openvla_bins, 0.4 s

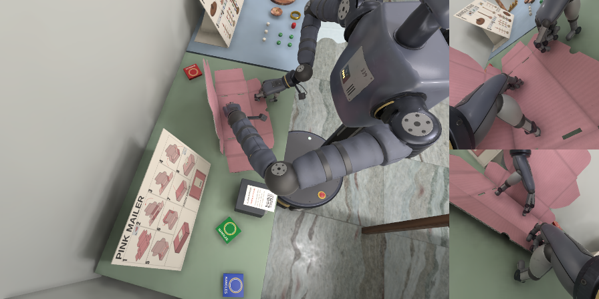R 187 -230 1146, -23 40 89, -97 1 -26, 30, tips 16 16 107, 16 78 108, 6 44 74, -10 40 66, -21 39 60. L 47 -135 1096, -3 35 93, 10 93 -35, 96, tips 16 14 122, 21 -106 124, 4 -104 124, -12 -107 122, -28 -104 102. Base. Camera 973, 1 -39 -92

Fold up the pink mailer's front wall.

128 128 128 128 128 128 80 128 128 128 128 128 128 128 128 128 128 128 128 128 128 128 128 128 128 128 128 128 220 128 127 128 128 128 128 128 128 129 128 128 128 128 128 128 128 128 128
